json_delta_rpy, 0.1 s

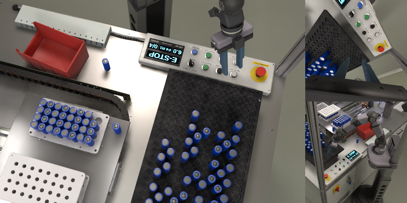R 534 -20 1083, 38 0 -93, 3 100 1, 48. Camera 833 -504 2141, -29 16 -94, 49 87 0

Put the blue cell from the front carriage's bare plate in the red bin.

{"arm": {"position": {"x": -2.4, "y": -24.6, "z": 0.0}, "rotation": {"roll": -0.1, "pitch": -0.5, "yaw": -2.6}}}
